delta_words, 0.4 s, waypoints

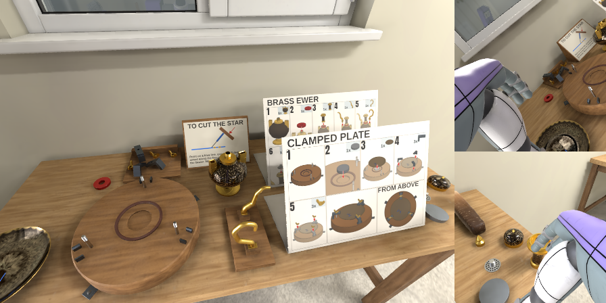R 669 399 319, -33 87 37, 74 -1 67, 53, tips 15 1 125, 15 93 125, 6 44 74, -10 40 66. L -512 234 37, 9 94 34, -25 35 -90, 78, tips 15 0 124, 21 -93 125, 4 -94 125, -12 -94 122. Base. Head -15 38. Camera 538, 0 61 79, 100 0 0

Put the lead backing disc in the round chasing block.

R left 33 down 97 away 46 tipaway 3 cw 7 tipleft 3 open 1t500500500i500500500m500500500r500500500 L open 1t500500500i500500500m500500500r500500500
